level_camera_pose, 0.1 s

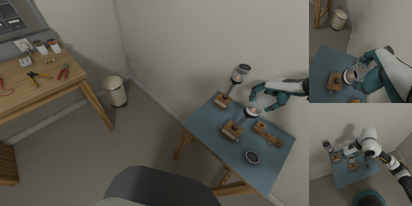R 403 391 298, 0 100 0, -45 0 89, 43, tips 15 18 124, 24 76 126, 6 76 125, -10 43 56, -22 42 51. Base. Camera 1411, -1 79 61, 100 2 0
R601598325500600500455500589043t500500500i500500500m500500500r500500500l500500500 B500500500

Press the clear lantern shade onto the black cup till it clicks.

R601599325500600500455500589028t504543484i497476494m500477492l501499501
